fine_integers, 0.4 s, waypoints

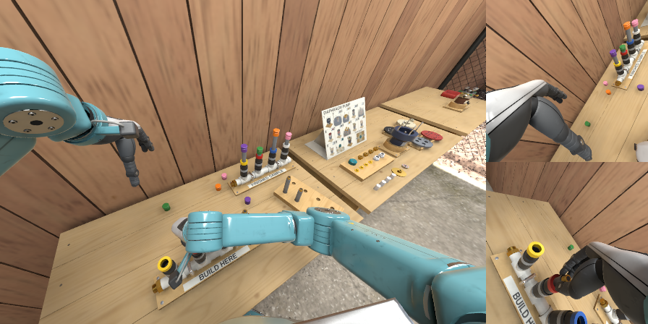R 334 103 198, -2 -4 -100, 76 64 -5, 14, tips 15 31 125, 21 59 125, 4 60 126. L 441 172 439, 0 0 -100, -100 0 0, 96, tips 15 12 123, 21 -106 124, 4 -106 125. Base. Camera 122 -14 701, 72 -13 -68, -17 -98 0
33414,10280,19778,-13233,-28455,786,1364,1504,3091,12468,2128,5920,12520,404,5989,12602,44058,17240,43939,22216,-22203,-4,9600,1522,1199,12310,2116,-10567,12424,410,-10622,12529,0,0,0

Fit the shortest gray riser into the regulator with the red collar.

33415,10279,18504,-13229,-28459,785,31,1441,3909,12263,2041,5546,12386,385,5398,12407,44055,17234,43944,22216,-22204,-3,9600,1522,1199,12310,2116,-10567,12423,410,-10622,12529,1,-7,2
